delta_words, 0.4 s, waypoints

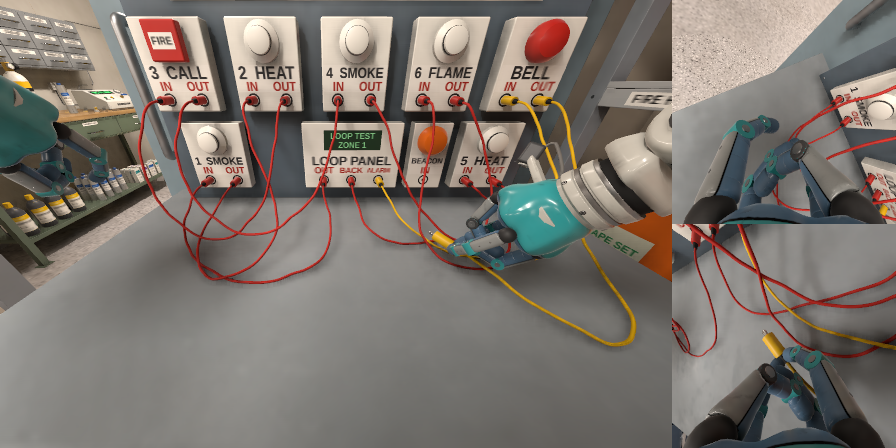R 174 192 251, -42 77 48, 48 64 -59, 0, tips 0 23 79, 8 0 124, 0 -6 96, -8 0 124. L -326 98 270, -23 78 59, -29 -63 72, 0, tips 0 -24 80, 17 0 124, 0 5 97, -17 0 124. Base. Head 0 32. Camera 245, 0 53 85, 100 0 0

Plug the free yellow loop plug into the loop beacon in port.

R right 27 up 18 away 17 tipnear 2 cw 23 tipleft 5t500501504i490500494m500494489r511500494 L right 0t500501504i500500500m500506489r500500500 B500500500
